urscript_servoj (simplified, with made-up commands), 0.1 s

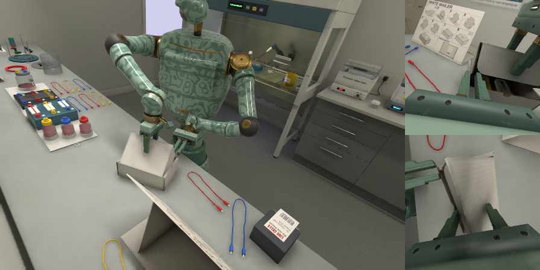R joints 108 2 -122 82 121 -70 3, 499 4 141, 11 -1 -99, 99 3 10, 60. L joints 56 28 -110 116 5 -125 151, 438 99 107, 98 3 -17, 3 -100 2, 12. Torso joints 351. Base. Camera 1133 383 705, -81 -21 -55, -33 93 13
right: servoj([1.8878, 0.0393, -2.1373, 1.4284, 2.1123, -1.2224, 0.0444])
right: rq_move(116)
left: servoj([0.9695, 0.4915, -1.9224, 2.0290, 0.0947, -2.1789, 2.6321])
left: rq_move(227)
set_torso([0.351])
set_base([0.000, 0.000, 0.0000])

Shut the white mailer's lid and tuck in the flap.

right: servoj([1.8897, 0.0388, -2.1525, 1.4598, 2.0562, -1.1826, 0.0807])
left: servoj([0.9790, 0.6167, -1.9057, 2.1940, 0.1561, -2.1666, 2.5882])
left: rq_move(221)
set_base([0.000, 0.000, 0.0002])
